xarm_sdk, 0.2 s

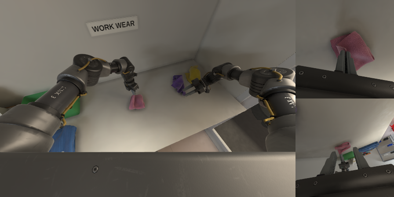R 579 -287 152, -14 77 -62, -99 -7 14, 45. L 624 115 85, -4 -11 -99, -62 -78 11, 2. Base. Head 0 56. Camera 121 0 747, 56 0 -83, 0 -100 0
right.set_servo_cartesian([578.5, -286.9, 152.4, 167.3, 50.8, -95.8])
right.set_gripper_position(344)
left.set_servo_cartesian([624.2, 115.3, 84.6, 173.8, -2.2, -38.1])
left.set_gripper_position(19)
base.move(0.0, 0.0, 0.0)
head.move(-0.1, 56.0)

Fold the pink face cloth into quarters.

right.set_servo_cartesian([578.6, -287.1, 152.3, 167.3, 50.8, -95.8])
left.set_servo_cartesian([626.4, 96.3, 93.4, 173.3, -3.2, -40.6])
left.set_gripper_position(18)
